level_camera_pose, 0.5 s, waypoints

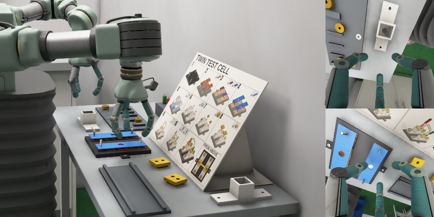R -73 464 1445, 0 100 0, 30 0 -96, 65, tips 0 -40 146, 35 20 147, -35 20 147. L -250 436 1765, 0 100 0, -46 0 -89, 64, tips 0 40 147, 34 -20 147, -34 -20 147. Base. Camera 535, 1 27 96, 100 -4 0
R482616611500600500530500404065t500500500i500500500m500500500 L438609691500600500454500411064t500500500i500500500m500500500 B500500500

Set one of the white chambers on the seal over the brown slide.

R497606588500600500500500400041t500512498i485491496m515491496 L443609675500600500453500412064
